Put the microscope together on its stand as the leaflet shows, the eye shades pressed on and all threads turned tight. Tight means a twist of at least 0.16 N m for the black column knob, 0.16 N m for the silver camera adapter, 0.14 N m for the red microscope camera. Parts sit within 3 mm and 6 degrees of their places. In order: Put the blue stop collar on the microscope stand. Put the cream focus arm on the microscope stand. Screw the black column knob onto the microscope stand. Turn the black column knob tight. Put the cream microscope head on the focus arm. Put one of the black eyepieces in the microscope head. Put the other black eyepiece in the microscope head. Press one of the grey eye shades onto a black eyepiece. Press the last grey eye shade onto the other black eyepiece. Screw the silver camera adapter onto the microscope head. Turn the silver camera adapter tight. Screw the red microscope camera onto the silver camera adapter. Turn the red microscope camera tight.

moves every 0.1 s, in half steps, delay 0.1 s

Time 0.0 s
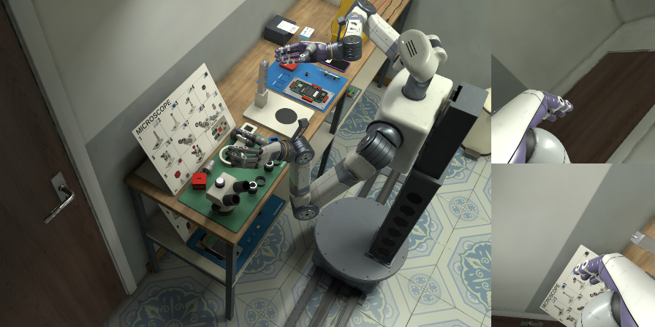C552 R546756565419496441444536575096t515488623i521606624m504606625r487607622l472604602e624769648 L502754468405483527520535592096t515512623i521394624m504394625r487393622l472396602e567854479

hold
R500498500 L500498500
R500490500e500490500 L500490500e500490500
R500480500e500480500 L500480500e500480500
R500470500e500470500 L500472500e503470499
R500462500e500462500 L500464500e502464501
R500454500e500456500 L500454500e497454501
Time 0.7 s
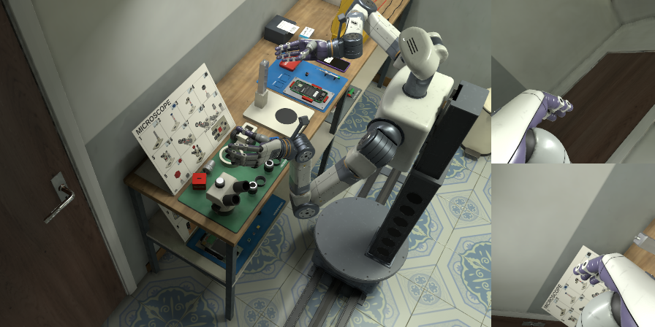C552 R546753565419496441444536575096t515488623i521606624m504606625r487607622l472604602e624765648 L502751468405483527520535592096t515512623i521394624m504394625r487393622l472396602e566851479

R500446500e500450500 L500444500e491446499
R500444500e500448500 L500442500e489444498
R500446500e500448500 L500446500e493446500
R500450500e500450500 L500452500e497452501
R500452500e500452500 L500454500e498454499
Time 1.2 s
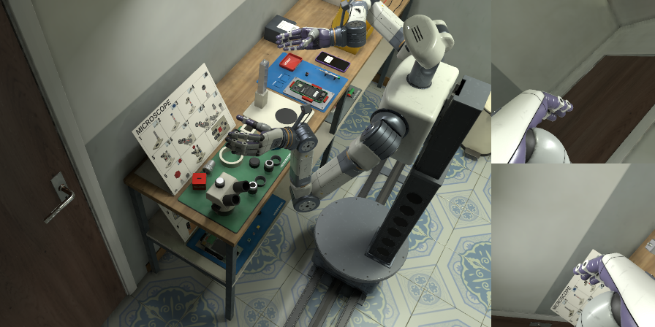C552 R546740565419496441444536575096t515488623i521606624m504606625r487607622l472604602e624753648 L502738467405483527520535592096t515512623i521394624m504394625r487393622l472396602e565839479

R500456500e500456500 L500456500e501456498
R500456500e500456500 L500454500e500454500
R500458500e500456500 L500456500e502456501
R500458500e500456500 L500456500e502456501
R500454500e500456500 L500456500e500456500
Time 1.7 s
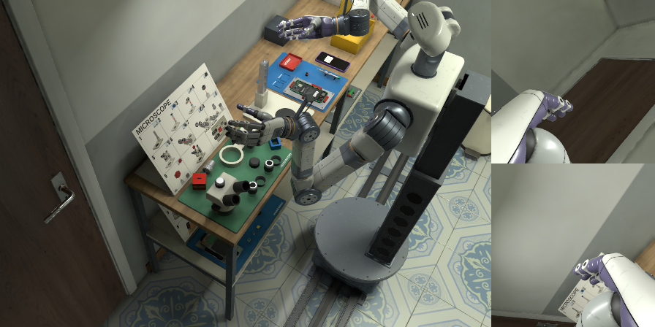C552 R546729565419496441444536575096t515488623i521606624m504606625r487607622l472604602e624742648 L502727467405483527520535592096t515512623i521394624m504394625r487393622l472396602e565827479

R500454500e500456500 L500454500e500456500
R500456500e500456500 L500456500e503456499
R500456500e500454500 L500454500e502454501
R500454500e500452500 L500454500e500454500
R500454500e500454500 L500454500e500454500
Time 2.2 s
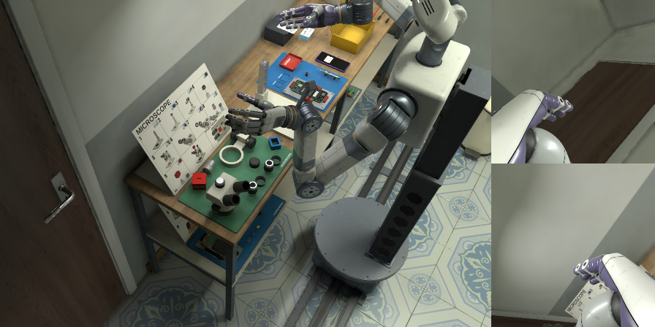C552 R546718565419496441444536575096t515488623i521606624m504606625r487607622l472604602e624731648 L502716467405483527520535592096t515512623i521394624m504394625r487393622l472396602e565816479

R500454500e500454500 L500454500e500454500
R500454500e500454500 L500454500e502454501
R500452500e500452500 L500452500e500452500
R500454500e500454500 L502454501e503454499
R500452500e500454500 L500454500e500454500
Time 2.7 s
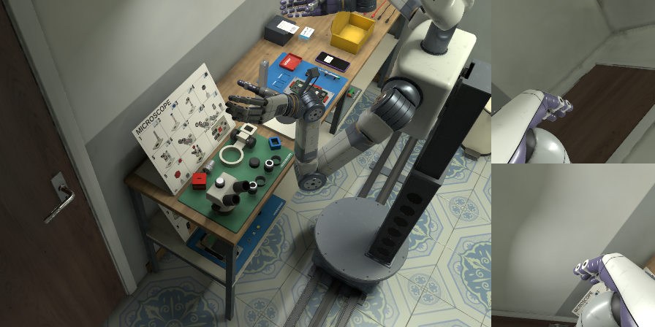C552 R546707565419496441444536575096t515488623i521606624m504606625r487607622l472604602e624720648 L502705467405483527520535592096t515512623i521394624m504394625r487393622l472396602e565805479

R500456500e500456500 L500456500e500456500
R500456500e500456500 L500456500e500456500
R500458500e500456500 L500456500e503456499
R500460500e500456500 L500460500e506458501
R500466500e499460502 L500466500e512464503
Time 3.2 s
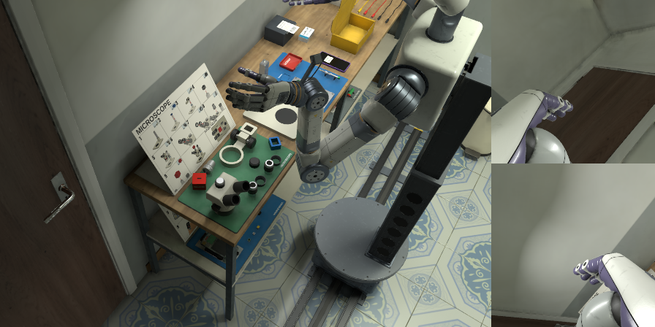C552 R546696565419496441444536575096t515488623i521606624m504606625r487607622l472604602e624709648 L502694468405483527520535592096t515512623i521394624m504394625r487393622l472396602e565794478

R500474500e499470502 L500474500e512472503
R500484500 L500484500e507482500
hold
hold
hold
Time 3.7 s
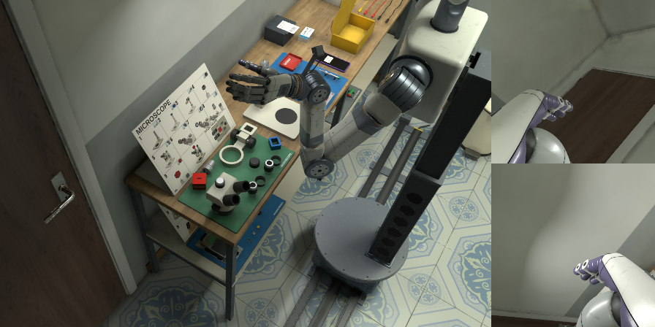C552 R547690565419496441444536575096t515488623i521606624m504606625r487607622l472604602e624703648 L502689468405483527520535592096t515512623i521394624m504394625r487393622l472396602e567788479

B500503501
B500510504
B500520507
B500530510
B501538512
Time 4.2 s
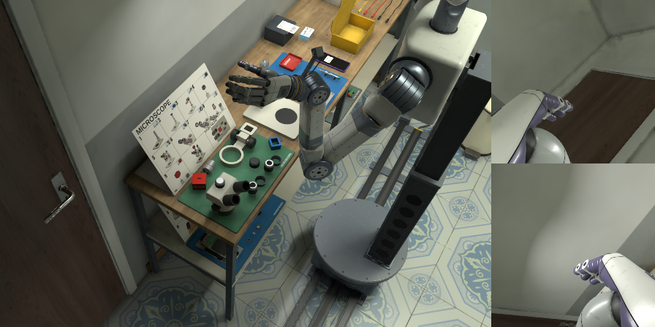C552 R545690562420496440443536574096t515488623i521606624m504606625r487607622l472604602e620703644 L502688464405482526519535592096t515512623i521394624m504394625r487393622l472396602e565788474

R494500490 B501545515
B501552518
B502558520
B504563521
B505567522
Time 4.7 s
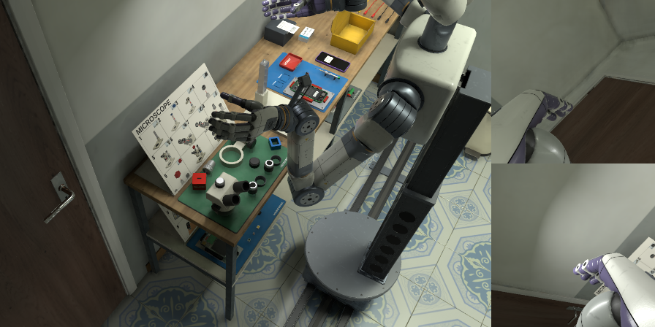C552 R529690533424496435439536570096t515488623i521606624m504606625r487607622l472604602e600703621 L492688433404483520513535593096t515512623i521394624m504394625r487393622l472396602e555788448

B506570524
B507571524
B509572525
B510570524
B511567523
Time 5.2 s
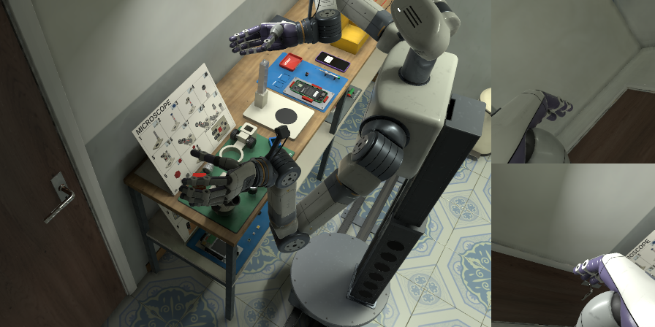C552 R507690491430496429433536565096t515488623i521606624m504606625r487607622l472604602e570703585 L478688388402483512505535594096t515512623i521394624m504394625r487393622l472396602e540788409

B511563522
B511559521
B512555519
B511548516
B510541514
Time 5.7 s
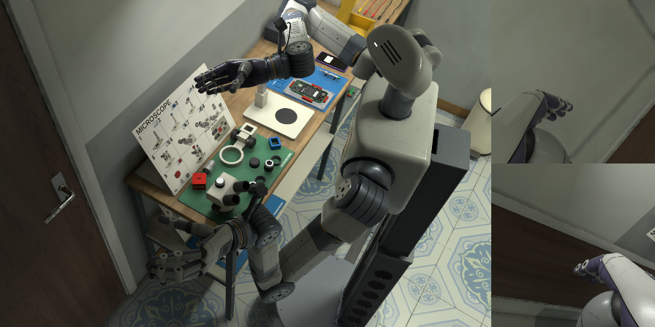C552 R488690453435496424428535559096t515488623i521606624m504606625r487607622l472604602e543703552 L467688348402483504498535594096t515512623i521394624m504394625r487393622l472396602e528788374

B509533512
B506524509
B503515505
hold
hold
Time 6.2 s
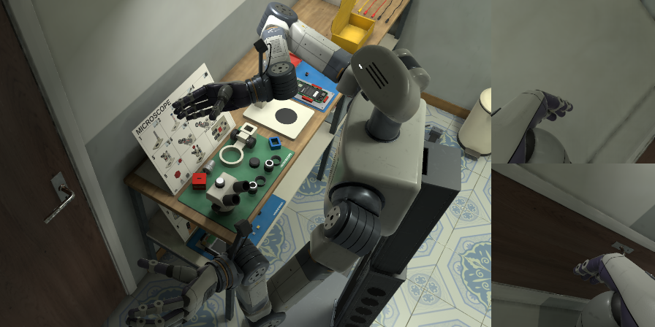C552 R478690434438497421426536557096t515488623i521606624m504606625r487607622l472604602e531703535 L462689328401483500494534594096t515512623i521394624m504394625r487393622l472396602e522788357

hold
hold
hold
hold
hold
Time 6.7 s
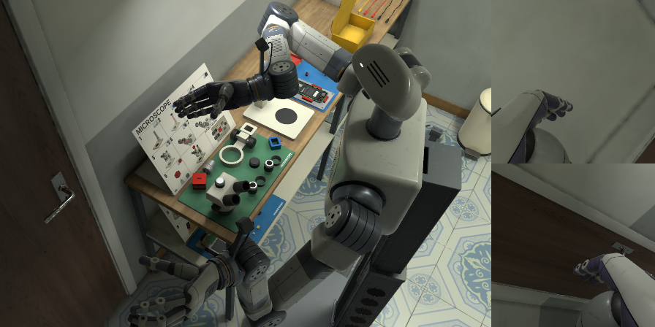C552 R479690435438496421426536557096t515488623i521606624m504606625r487607622l472604602e531703535 L463688329402483500494535594096t515512623i521394624m504394625r487393622l472396602e522788357

hold
hold
hold
hold
hold
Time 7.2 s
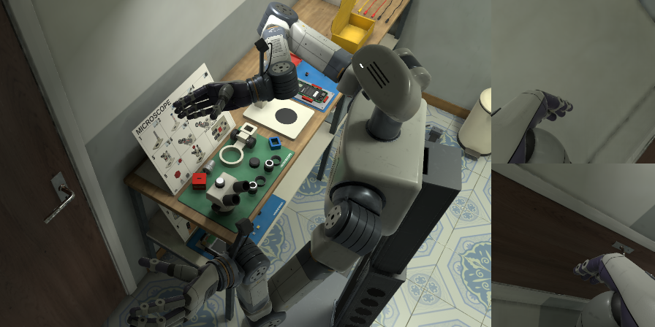C552 R479690434438496421426536557096t515488623i521606624m504606625r487607622l472604602e531703535 L463688329402483500494535594096t515512623i521394624m504394625r487393622l472396602e522788357

R501502498498500499500
R500508500494498494500
R501518498486494485500
R501528498477490477500e505526512
R505538496467488469500e507534516
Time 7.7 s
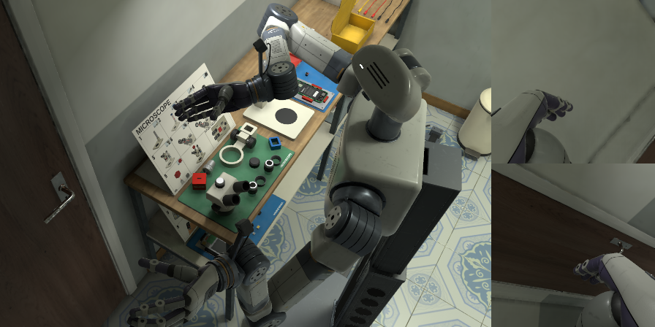C552 R479691434439496421426541554096t515488623i521606624m504606625r487607622l472604602e530704536 L463688329402483500494535594096t515512623i521394624m504394625r487393622l472396602e522788357

R510546494459486459500e509544519
R516552493451484450500e513552522
R519552495440484441500e519562527
R525550496432484434500e523572528
R532546498423486426500e529576526
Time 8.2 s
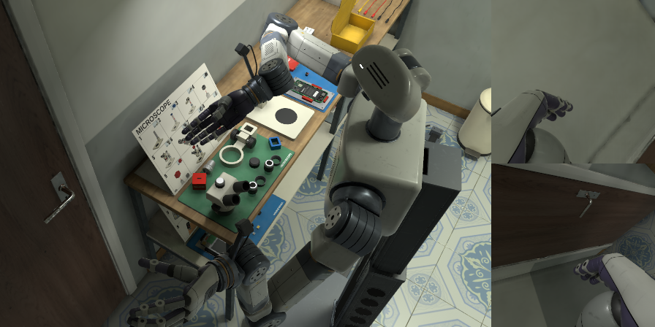C552 R482702432446486417444580523096t515488623i521606624m504606625r487607622l472604602e533715540 L463688329402483500494535594096t515512623i521394624m504394625r487393622l472396602e522788357

R535540500414488417500e535582528
R537530504410490409500e543582530
R537520512404490404500e553584529
R535508523400492399500e562582529
R527498537393496390500e570584527
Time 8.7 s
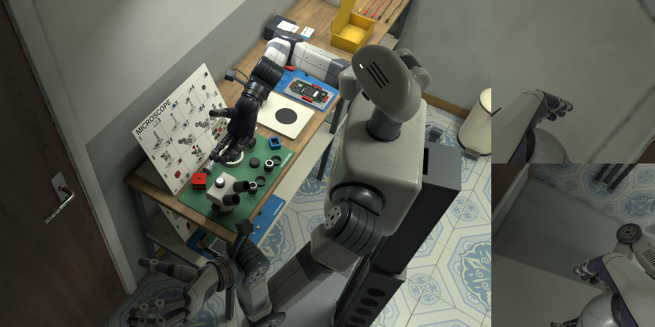C552 R490710433437471428511589455096t515488623i521606624m504606625r487607622l472604602e542735547 L462688329402483500494535594096t515512623i521394624m504394625r487393622l472396602e522788357

R518490552391498386500e576578524
R505488566388498383500e583574521
R492490581387500384500
R479496594386502386500
R471506608385506388500
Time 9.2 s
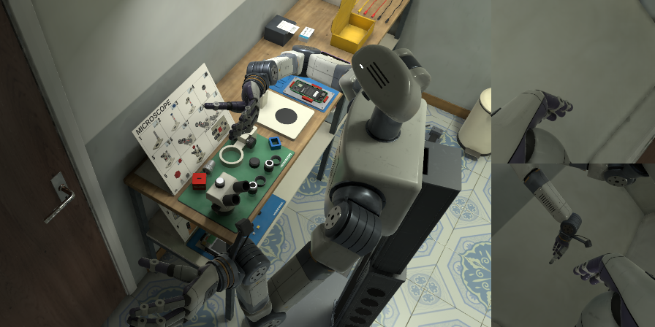C552 R492709448415489448553484417096t515488623i521606624m504606625r488607622l472604602e560752553 L463688329402483500494535594096t515512623i521394624m504394625r487393622l472396602e522788357

R465520619384508390500
R461536625385512395500
R460554627389514404500
R465570626394518412500
R472584623398522417500
